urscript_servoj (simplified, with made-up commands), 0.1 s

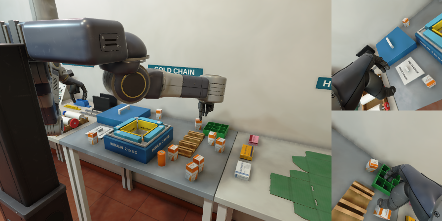R joints 31 78 -97 49 68 -44 29, 709 -243 147, 0 0 -100, 100 0 0, 57, tips 15 11 124, 24 83 125, 7 83 125, -10 40 66, -22 39 59. L joints 53 27 -8 119 32 -114 -24, 383 389 252, 0 0 -100, -100 0 0, 48, tips 15 -15 124, 23 -78 125, 6 -78 125, -10 -40 66, -21 -39 60. Torso joints 707. Base. Camera -312 -538 589, 82 44 -36, 47 -88 0
right: servoj([0.5325, 1.3685, -1.6871, 0.8608, 1.1820, -0.7597, 0.5117])
right: rq_move(103)
right: set_thumb([0.015, 0.011, 0.124])
right: set_index([0.024, 0.083, 0.125])
right: set_middle([0.007, 0.083, 0.125])
right: set_ring([-0.010, 0.040, 0.066])
right: set_little([-0.022, 0.039, 0.059])
left: servoj([0.9279, 0.4684, -0.1369, 2.0781, 0.5586, -1.9817, -0.4124])
left: rq_move(127)
left: set_thumb([0.015, -0.015, 0.124])
left: set_index([0.023, -0.078, 0.125])
left: set_middle([0.006, -0.078, 0.125])
left: set_ring([-0.010, -0.040, 0.066])
left: set_little([-0.021, -0.039, 0.060])
set_torso([0.707])
set_base([0.000, 0.000, 0.0000])

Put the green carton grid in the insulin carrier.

right: servoj([0.5305, 1.3675, -1.6863, 0.8557, 1.1847, -0.7583, 0.5062])
right: set_ring([-0.010, 0.040, 0.065])
left: servoj([0.9259, 0.4691, -0.1386, 2.0769, 0.5565, -1.9804, -0.4107])
left: set_thumb([0.015, -0.014, 0.124])
left: set_index([0.023, -0.079, 0.125])
left: set_middle([0.007, -0.078, 0.125])
left: set_ring([-0.010, -0.040, 0.067])
left: set_little([-0.021, -0.039, 0.059])
set_base([0.002, -0.001, -0.0001])
